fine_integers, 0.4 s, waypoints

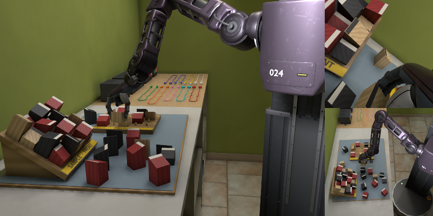R 246 -507 113, 1 0 -100, 38 -93 0, 34, tips 12 16 104, 20 62 105, 5 62 105, -8 35 48, -18 35 43. Base. Camera 877 276 393, -71 -66 -25, -67 74 -2
24629,-50750,11287,30819,6081,108,3408,1223,1553,10431,1973,6205,10523,540,6237,10492,-814,3478,4782,-1825,3486,4318,0,0,0

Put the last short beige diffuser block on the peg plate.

18361,-59151,11334,30865,-5426,36,1941,1544,4591,9423,1842,4579,10122,432,4699,9995,-820,3479,4780,-1774,3411,4367,-1,0,-1
